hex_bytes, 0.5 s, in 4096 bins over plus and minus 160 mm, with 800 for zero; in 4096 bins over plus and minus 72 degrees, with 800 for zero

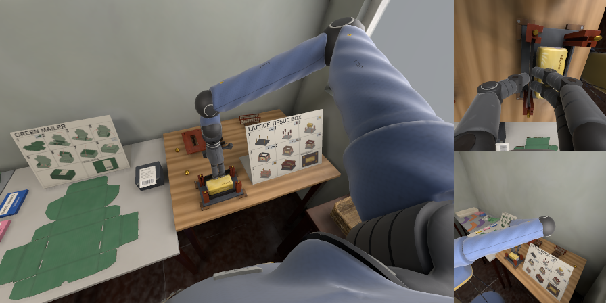R -53 672 468, 2 100 -5, 33 -6 -94, 2, tips 0 -13 176, 15 11 178, -15 12 177. Base. Head -19 48. Camera 1588, 0 75 67, 100 0 0

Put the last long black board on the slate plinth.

7FD7FB804800800800F118007C480880082E80480082C803800800800800800
